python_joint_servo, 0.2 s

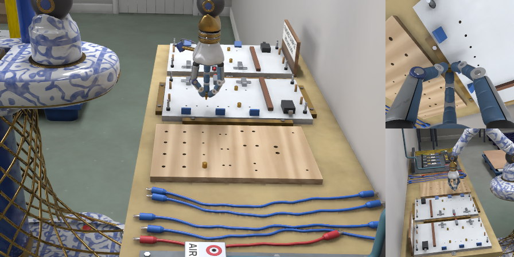R joints 4 34 -6 111 5 36 -43, 489 -64 91, -1 0 -100, 87 50 -1, 6, tips 0 -12 146, 9 5 147, -10 5 147. Torso joints 586. Base. Camera 427 -1410 681, 2 88 -47, 100 -1 2
arm.servo_j([0.064, 0.593, -0.101, 1.934, 0.090, 0.624, -0.744])
arm.gripper.move(0.006)
arm.move_thumb(0.000, -0.012, 0.146)
arm.move_index(0.009, 0.005, 0.147)
arm.move_middle(-0.010, 0.005, 0.147)
torso.move(0.586)
base.move(0.000, 0.000, 0.000)

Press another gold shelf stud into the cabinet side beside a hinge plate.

arm.servo_j([-0.069, 0.592, -0.102, 1.939, 0.102, 0.622, -0.622])
arm.gripper.move(0.000)
arm.move_thumb(0.000, -0.002, 0.142)
arm.move_index(-0.005, -0.003, 0.138)
arm.move_middle(0.003, -0.002, 0.139)
